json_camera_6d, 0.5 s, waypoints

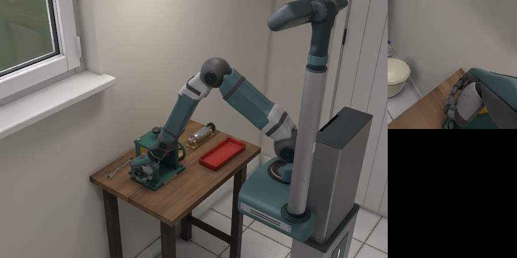R -205 206 1958, 0 86 52, -92 -20 34, 1, tips 18 35 106, 18 58 108, 6 45 63. Base. Camera 1266, 0 -85 -52
{"arm": {"position": [-0.205, 0.206, 1.958], "rotation": [-0.398, 0.475, -0.785, -0.917, -0.204, 0.342], "gripper": 0.001, "thumb": [0.018, 0.035, 0.106], "index": [0.018, 0.058, 0.108], "middle": [0.006, 0.045, 0.063]}, "base": [0.000, 0.000, 0.000]}

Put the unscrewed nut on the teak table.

{"arm": {"position": [-0.205, 0.269, 1.997], "rotation": [-0.400, 0.476, -0.783, -0.916, -0.209, 0.341], "gripper": 0.000, "thumb": [0.018, 0.040, 0.104], "index": [0.019, 0.051, 0.105], "middle": [0.006, 0.044, 0.063]}, "base": [0.000, 0.000, 0.000]}
